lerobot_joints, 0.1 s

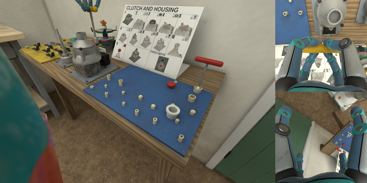R joints 121 70 -78 96 127 -109 -32, 383 -249 1301, 0 0 -100, 0 100 0, 126, tips 0 -73 123, 72 0 123, 0 72 123, -72 0 123. L joints 69 106 -72 96 -74 84 147, 370 578 1064, 0 1 -100, -78 63 0, 19, tips 0 15 122, 16 0 122, 0 -17 122, -16 0 122. Torso joints 482. Base. Head 47 37. Camera 135 64 1089, 54 58 -61, 73 -68 0
{"right_j1.pos": 121.3, "right_j2.pos": 70.2, "right_j3.pos": -77.5, "right_j4.pos": 95.7, "right_j5.pos": 126.6, "right_j6.pos": -109.2, "right_j7.pos": -32.3, "right_grip.pos": 100, "right_thumb_x.pos": 0.0, "right_thumb_y.pos": -72.6, "right_thumb_z.pos": 123.2, "right_index_x.pos": 72.4, "right_index_y.pos": 0.0, "right_index_z.pos": 123.3, "right_middle_x.pos": 0.0, "right_middle_y.pos": 72.4, "right_middle_z.pos": 123.3, "right_ring_x.pos": -72.4, "right_ring_y.pos": 0.0, "right_ring_z.pos": 123.3, "left_j1.pos": 69.3, "left_j2.pos": 105.7, "left_j3.pos": -72.4, "left_j4.pos": 95.6, "left_j5.pos": -74.4, "left_j6.pos": 83.9, "left_j7.pos": 146.8, "left_grip.pos": 15, "left_thumb_x.pos": 0.0, "left_thumb_y.pos": 15.3, "left_thumb_z.pos": 122.0, "left_index_x.pos": 15.8, "left_index_y.pos": 0.0, "left_index_z.pos": 122.1, "left_middle_x.pos": 0.0, "left_middle_y.pos": -16.6, "left_middle_z.pos": 122.0, "left_ring_x.pos": -15.8, "left_ring_y.pos": 0.0, "left_ring_z.pos": 121.9, "t1.pos": 481.9, "forward.pos": 0.0, "left.pos": 0.0, "turn_left.pos": 0.0, "pan.pos": 47.2, "tilt.pos": 37.4}

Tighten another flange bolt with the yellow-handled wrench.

{"right_j1.pos": 121.3, "right_j2.pos": 70.2, "right_j3.pos": -77.5, "right_j4.pos": 95.7, "right_j5.pos": 126.6, "right_j6.pos": -109.2, "right_j7.pos": -32.3, "right_grip.pos": 100, "right_thumb_x.pos": 0.0, "right_thumb_y.pos": -72.5, "right_thumb_z.pos": 123.2, "right_index_x.pos": 72.3, "right_index_y.pos": 0.0, "right_index_z.pos": 123.3, "right_middle_x.pos": 0.0, "right_middle_y.pos": 72.3, "right_middle_z.pos": 123.3, "right_ring_x.pos": -72.3, "right_ring_y.pos": 0.0, "right_ring_z.pos": 123.3, "left_j1.pos": 69.1, "left_j2.pos": 105.8, "left_j3.pos": -72.4, "left_j4.pos": 95.8, "left_j5.pos": -74.4, "left_j6.pos": 83.9, "left_j7.pos": 149.9, "left_grip.pos": 3, "left_thumb_x.pos": -1.0, "left_thumb_y.pos": -1.7, "left_thumb_z.pos": 112.0, "left_index_x.pos": -4.3, "left_index_y.pos": 8.0, "left_index_z.pos": 111.0, "left_middle_x.pos": -4.0, "left_middle_y.pos": 4.4, "left_middle_z.pos": 110.0, "left_ring_x.pos": 8.3, "left_ring_y.pos": 7.0, "left_ring_z.pos": 106.9, "t1.pos": 481.9, "forward.pos": -0.3, "left.pos": 0.1, "turn_left.pos": 0.0, "pan.pos": 47.1, "tilt.pos": 37.4}
